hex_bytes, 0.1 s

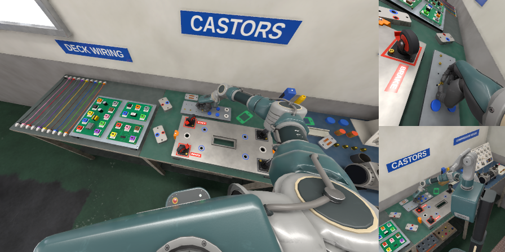R 89 686 511, -4 99 -10, -89 0 45, 2, tips 18 33 106, 19 56 108, 6 44 72, -10 40 64, -21 39 57. Base. Head -10 60. Camera 718, 0 87 49, 100 0 0

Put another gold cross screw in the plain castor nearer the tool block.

80F76B7A380A802781FC7800800800800800800800800800800800800800800800800800800800800
